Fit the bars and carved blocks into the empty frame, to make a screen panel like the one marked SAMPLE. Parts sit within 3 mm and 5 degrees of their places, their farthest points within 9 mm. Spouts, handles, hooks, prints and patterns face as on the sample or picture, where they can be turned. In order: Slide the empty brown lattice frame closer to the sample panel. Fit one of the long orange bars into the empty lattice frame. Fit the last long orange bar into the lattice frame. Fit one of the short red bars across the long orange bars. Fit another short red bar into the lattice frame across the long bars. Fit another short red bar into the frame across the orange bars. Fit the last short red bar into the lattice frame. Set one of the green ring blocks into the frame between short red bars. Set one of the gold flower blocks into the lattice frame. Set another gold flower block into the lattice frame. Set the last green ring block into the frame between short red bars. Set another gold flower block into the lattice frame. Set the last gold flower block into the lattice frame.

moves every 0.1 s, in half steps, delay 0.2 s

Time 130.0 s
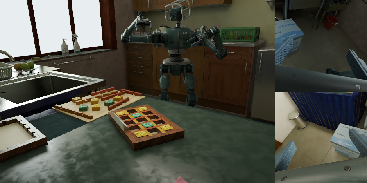C518 R515513732509551414401511497110e467535815 L605545707409542506497481598110e689574746

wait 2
B501501498
B501503496
B502505495
B503506493
B504508491
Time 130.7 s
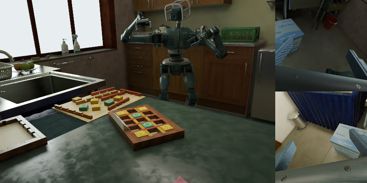C518 R515513732508551414401511497110e467535816 L605545707410542506498481598110e689574745

B504509490
B505511488
B506512486
B507513485
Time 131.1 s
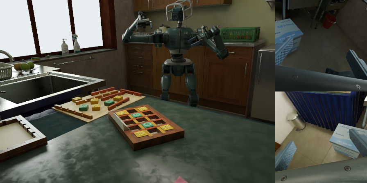C518 R516513733506551414401511500110e470535817 L605545705410542509501481598110e690574742

B507514483
B508516481
B508518480
B509519479
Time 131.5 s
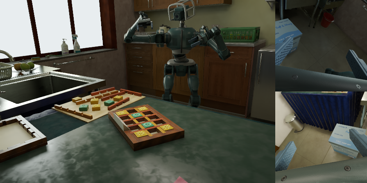C518 R517513734501551414401511506110e477535821 L604545701410542514506481598110e691574732

B510520477
B511521475
B511522473
B512524472
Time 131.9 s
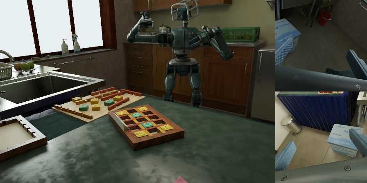C518 R519513734495551414401511513110e485535824 L604545696412542520513481597110e693574721

B512525471
B513526470
B514527468
B515528467
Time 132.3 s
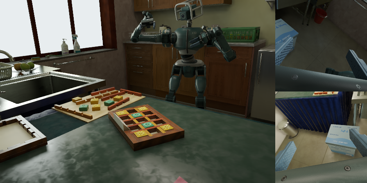C518 R521513736488551415403511520110e493535827 L603545690413542527520481596110e693574710

B515529466
B515530465
B516531463
B516532462
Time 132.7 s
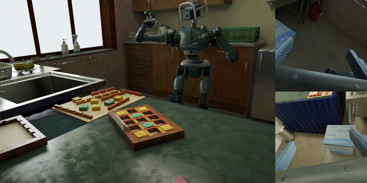C518 R524513736480551416405511530110e505535831 L601545683417542535530481593110e693574694

B517533461
B517534460
B518535460
B518536459
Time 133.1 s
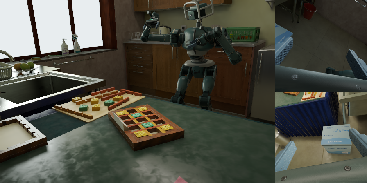C518 R528513738469551420410511542110e523535834 L597545675422542546542481589110e689574671

B519536458
B519536457
B519537456
B519538455
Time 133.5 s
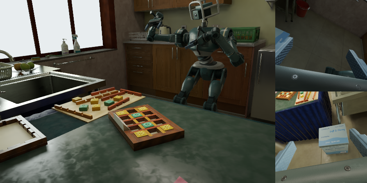C518 R531513738460551424415511552110e535535834 L593545667428542555552481583110e685574656

B520538455
B520539455
B521539454
B521539453
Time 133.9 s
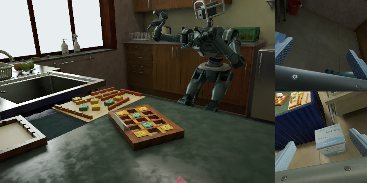C518 R535513738450551430423511563110e552535832 L586545660436542564563481576110e676574636

B521540453
B520540453
B521540453
B521540453
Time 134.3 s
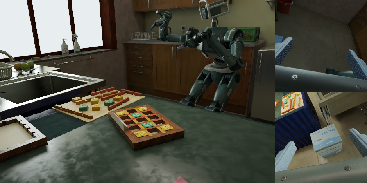C518 R539513737440551438433511573110e569535828 L579545653445542572573481566110e665574617

B521540453
B521540452
B521541452
B521541453
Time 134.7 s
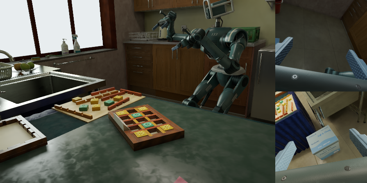C518 R543513736432551447444511582110e586535822 L571545646456542580581481555110e650574599

B521540453
B521539453
B521539453
B520540454
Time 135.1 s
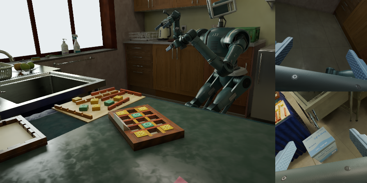C518 R547513734425551457457511589110e602535813 L561545642468542585589481542110e633574583

B520539454
B520539455
B520538455
B520538456
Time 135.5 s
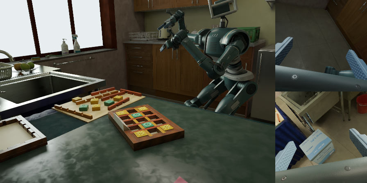C518 R551513731419551470471511595110e619535799 L550545638482542589594481528110e609574567

B519537456
B519536457
B519536458
B518535459
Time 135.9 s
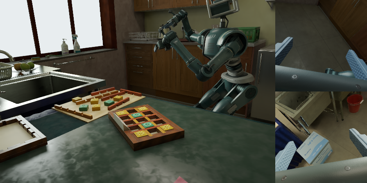C518 R554513729416551481484511598110e630535787 L541545636494542591597481515110e590574558

B517534459
B517534460
B517533462
B517532463
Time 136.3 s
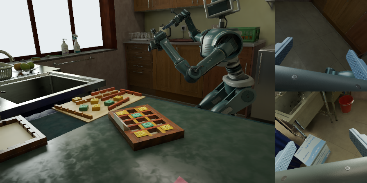C518 R556513726414551490495511599110e637535777 L533545636504542591598481504110e576574553

B516531464
B515530464
B514529466
B514528467
